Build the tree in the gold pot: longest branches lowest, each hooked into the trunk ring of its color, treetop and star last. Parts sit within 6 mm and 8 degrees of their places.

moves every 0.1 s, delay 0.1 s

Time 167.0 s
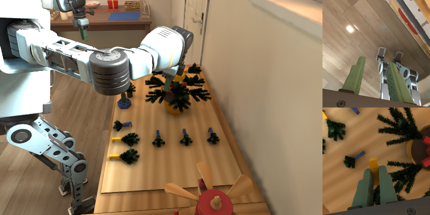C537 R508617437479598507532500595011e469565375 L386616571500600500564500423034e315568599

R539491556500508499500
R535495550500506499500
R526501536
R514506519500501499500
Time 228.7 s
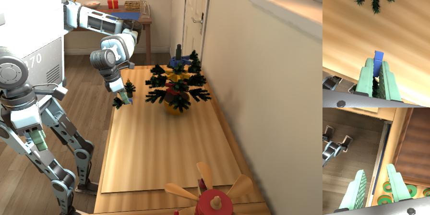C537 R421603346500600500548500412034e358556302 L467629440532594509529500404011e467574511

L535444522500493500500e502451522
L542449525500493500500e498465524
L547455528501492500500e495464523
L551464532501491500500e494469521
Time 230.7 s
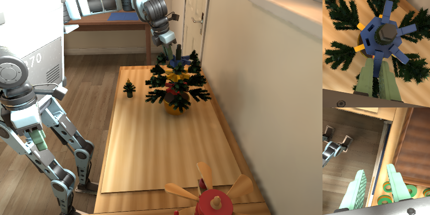C537 R421603346500600500548500412034e358556302 L511598467527595518550502414011e466552528

L500505500
hold
hold
hold
L501507498500496500500
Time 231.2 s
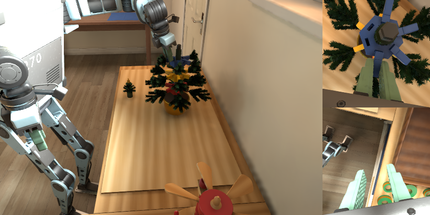C537 R421603346500600500548500412034e358556302 L511599467527595517550501414011e466553528

L502512497500492500500
L501510498500494500500
L500504499500498500513
L500503500
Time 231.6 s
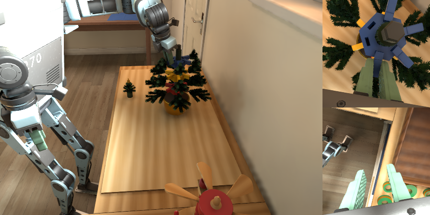C537 R421603346500600500548500412034e358556302 L511603467526595520557501418011e466554526

hold
hold
L500498500500500500510
L499494500
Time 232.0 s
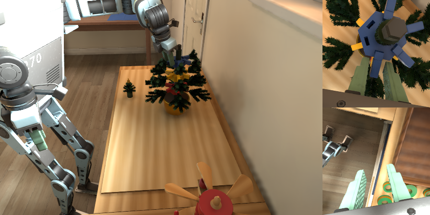C537 R421603346500600500548500412034e358556302 L512603467526595520557502418031e466555525

L499486501
L498468505
L497454512500501499500
L498457531500504499500
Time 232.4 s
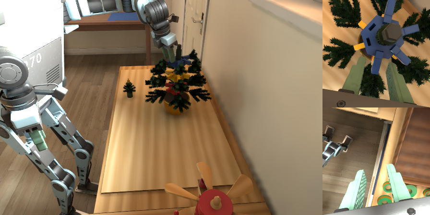C537 R421603346500600500548500412034e358556302 L511593468526595520557501418034e465549528

L501472551501508499500e482488544
L508497562501509498500e478500551
L515519563501509498500e476512550
L519534559501509498500
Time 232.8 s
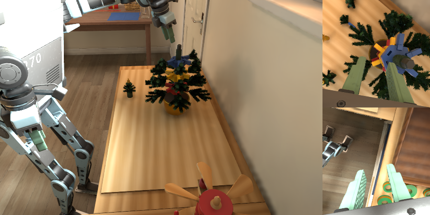C537 R421603346500600500548500412034e358556302 L513586490531594517547501412034e457549548

L521539555501509498500
L523543552501509498500
L524546549501508498500
L525548546500507498500
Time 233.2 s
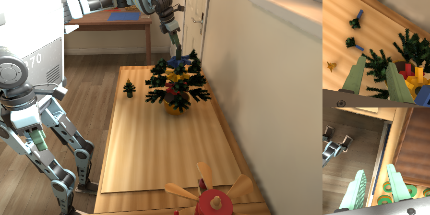C537 R421603346500600500548500412034e358556302 L523603513535593514535501406034e449558561

L527550544500508498500
L528552541500508498500e497516503
L529553538500508497500e502516497
L530554532500508497500
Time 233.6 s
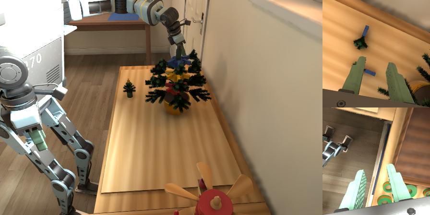C537 R421603346500600500548500412034e358556302 L535625532539592510524500403034e448565562

L531557528500508498500
L528557519500507498500
L524551510500506497500
L515537502
